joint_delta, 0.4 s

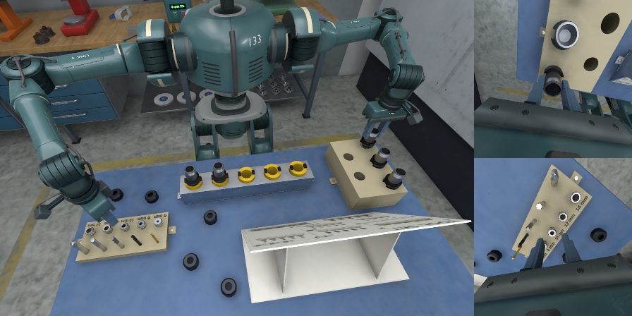R joints 108 71 -120 103 -87 77 -105, 428 -390 111, 0 -1 -100, -71 -70 0, 34. L joints 91 106 -94 129 88 -88 22, 265 438 137, -1 0 -100, 0 -100 0, 32. Torso joints 426. Base. Camera 760 -64 690, -64 6 -77, 13 99 -3

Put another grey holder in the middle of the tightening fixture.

R523497474500508494498500 L568470612504599354540489 T499 B500500500
